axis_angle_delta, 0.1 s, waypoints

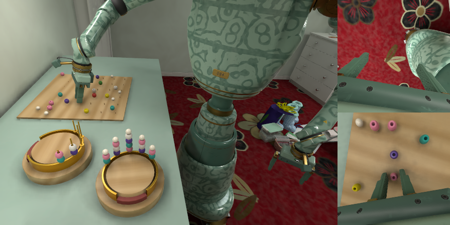R 401 -489 846, 23 -12 -97, -45 -89 0, 27. L 88 354 655, -1 1 -100, 0 -100 -1, 110. Base. Camera 803 160 1282, -72 -39 -57, -53 85 8

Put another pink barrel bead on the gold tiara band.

right position: 0.0 0.0 -0.2; rotation: 0.40 -0.04 0.91 0.6
left position: 0.0 0.0 0.1; rotation: -0.07 -0.98 0.18 0.8
base: 0.0 0.0 0.0
